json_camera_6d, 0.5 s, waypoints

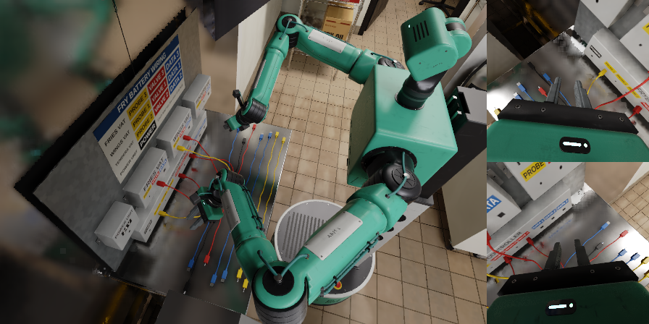R -58 -158 1183, -47 12 88, 72 -52 45, 28. L -169 198 924, -61 65 45, -40 -74 53, 28. Base. Camera 1043, 5 -61 -79
{"right": {"position": [-0.058, -0.158, 1.183], "rotation": [-0.509, -0.846, -0.158, 0.723, -0.520, 0.455], "gripper": 0.028}, "left": {"position": [-0.169, 0.198, 0.924], "rotation": [-0.685, -0.142, -0.715, -0.404, -0.743, 0.533], "gripper": 0.028}, "base": [0.000, 0.000, 0.000]}

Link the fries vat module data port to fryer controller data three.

{"right": {"position": [-0.033, -0.204, 1.279], "rotation": [-0.168, -0.985, -0.029, 0.966, -0.170, 0.197], "gripper": 0.028}, "left": {"position": [-0.176, 0.276, 0.942], "rotation": [-0.444, 0.113, -0.889, -0.794, -0.510, 0.332], "gripper": 0.028}, "base": [0.000, 0.000, 0.000]}
